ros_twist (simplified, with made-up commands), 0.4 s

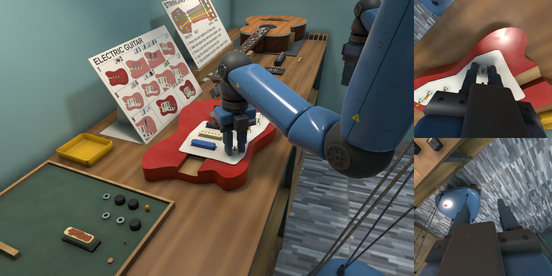R 355 -386 114, 1 0 -100, -5 -100 0, 60. L 428 138 66, 0 0 -100, 41 91 0, 27. Base. Camera 8 630 529, 61 -57 -55, -70 -71 -4

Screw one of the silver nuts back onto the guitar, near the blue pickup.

right_twist: {linear: {x: 0.000, y: 0.000, z: 0.000}, angular: {x: 0.00, y: 0.00, z: 0.00}}
right_gripper: {position: 0.060}
left_twist: {linear: {x: 0.000, y: 0.000, z: 0.000}, angular: {x: 0.00, y: 0.00, z: 0.00}}
left_gripper: {position: 0.000}
cmd_vel: {linear: {x: 0.000, y: 0.000}, angular: {z: 0.000}}
